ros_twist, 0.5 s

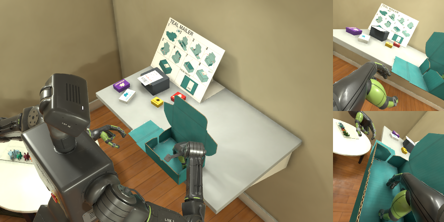R 462 -22 817, 1 0 -100, 35 94 0, 64, tips 14 7 124, 24 87 125, 6 86 125, -10 40 65, -21 40 59. L 335 267 798, 47 -72 -50, -84 -55 0, 57, tips 15 -11 124, 24 -83 126, 7 -83 125, -10 -40 66, -22 -39 60. Base. Camera -168 -710 2047, 45 55 -70, 77 -64 -1

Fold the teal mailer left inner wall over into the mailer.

right_twist: {linear: {x: 0.000, y: 0.000, z: 0.000}, angular: {x: 0.00, y: 0.00, z: 0.00}}
right_gripper: {position: 0.065}
right_thumb: {thumb_x: 0.000, thumb_y: 0.000, thumb_z: 0.000}
right_index: {index_x: 0.000, index_y: 0.000, index_z: 0.000}
right_middle: {middle_x: 0.000, middle_y: 0.000, middle_z: 0.000}
right_ring: {ring_x: 0.000, ring_y: 0.000, ring_z: 0.000}
right_little: {little_x: 0.000, little_y: 0.000, little_z: 0.000}
left_twist: {linear: {x: 0.027, y: -0.010, z: -0.037}, angular: {x: -0.01, y: -0.01, z: -0.03}}
left_gripper: {position: 0.048}
left_thumb: {thumb_x: 0.000, thumb_y: 0.001, thumb_z: 0.000}
left_index: {index_x: 0.002, index_y: 0.004, index_z: 0.000}
left_middle: {middle_x: 0.000, middle_y: 0.006, middle_z: 0.000}
left_ring: {ring_x: 0.000, ring_y: 0.001, ring_z: 0.002}
left_little: {little_x: 0.001, little_y: 0.000, little_z: 0.001}
cmd_vel: {linear: {x: 0.000, y: 0.000}, angular: {z: 0.000}}
